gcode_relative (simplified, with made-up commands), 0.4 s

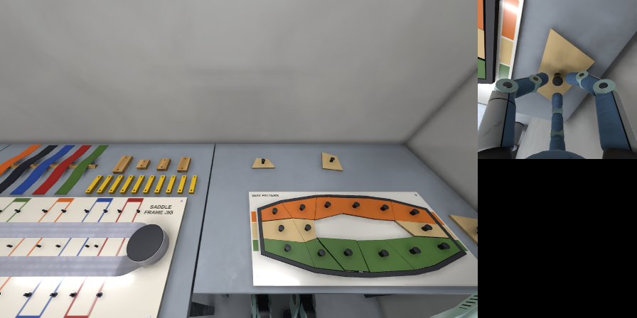R 257 -588 48, 0 -1 -100, -13 -99 1, 31, tips 0 -24 146, 20 11 147, -21 12 146. Base. Head 0 46. Camera 67 210 562, 70 0 -72, 0 -100 0

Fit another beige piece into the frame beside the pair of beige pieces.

G91 G1 X0.1 Y-0.8 Z-17.6 A0.0 B0.0 C0.0 S15.7
M100 (thumb) 0.0 5.4 1.0
M100 (index) -6.1 -3.5 0.1
M100 (middle) 4.9 -2.6 0.1
